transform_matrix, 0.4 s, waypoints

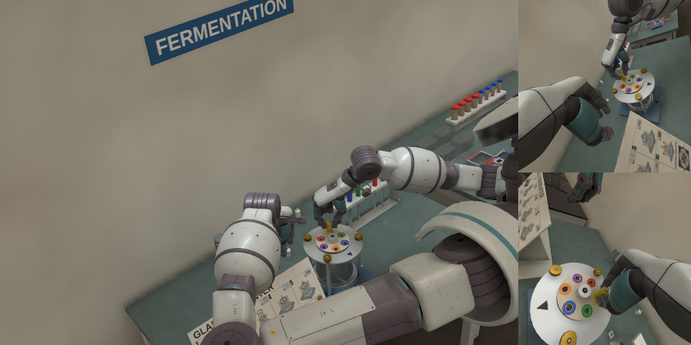R 643 9 237, 3 -1 -100, 71 71 2, 3, tips 24 43 152, 26 75 155, 9 56 78. L 580 243 332, 0 1 -100, -67 74 1, 30, tips 22 -33 153, 34 -84 155, 9 -83 154. Base. Camera -386 929 1378, 70 -46 -55, -61 -78 -12
right matrix: -0.707 0.706 0.030 0.643 0.707 0.708 -0.009 0.009 -0.028 0.015 -0.999 0.237; gripper: 0.003; thumb: 0.024 0.043 0.152; index: 0.026 0.075 0.155; middle: 0.009 0.056 0.078
left matrix: -0.739 -0.674 0.001 0.580 -0.674 0.739 0.009 0.243 -0.007 0.006 -1.000 0.332; gripper: 0.030; thumb: 0.022 -0.033 0.153; index: 0.034 -0.084 0.155; middle: 0.009 -0.083 0.154
base: 0.000 0.000 0.000

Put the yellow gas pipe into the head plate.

right matrix: -0.707 0.707 0.033 0.644 0.707 0.707 -0.008 0.009 -0.029 0.017 -0.999 0.226; gripper: 0.000; thumb: 0.026 0.064 0.145; index: 0.028 0.055 0.147
left gripper: 0.031; thumb: 0.021 -0.033 0.153; index: 0.033 -0.084 0.155
